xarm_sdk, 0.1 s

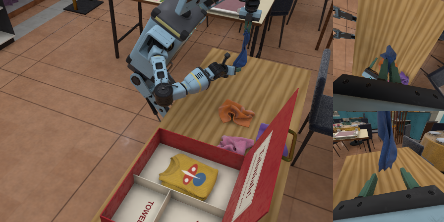R 485 -106 1007, 29 88 -39, 95 -22 21, 65. L 502 2 1201, 0 0 -100, 100 7 0, 6. Base. Camera 785 -1650 2056, -32 67 -67, 90 43 0
right.set_servo_cartesian([484.8, -106.4, 1007.4, 151.1, -63.6, 103.5])
right.set_gripper_position(499)
left.set_servo_cartesian([502.1, 2.2, 1200.6, -179.8, -0.1, 94.2])
left.set_gripper_position(48)
base.move(0.0, 0.0, 0.0)

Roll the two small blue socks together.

right.set_servo_cartesian([484.7, -106.4, 1007.5, 151.0, -63.7, 103.5])
left.set_servo_cartesian([502.0, 2.4, 1200.8, -179.8, -0.1, 94.2])
left.set_gripper_position(41)
base.move(0.0, -0.1, 0.0)
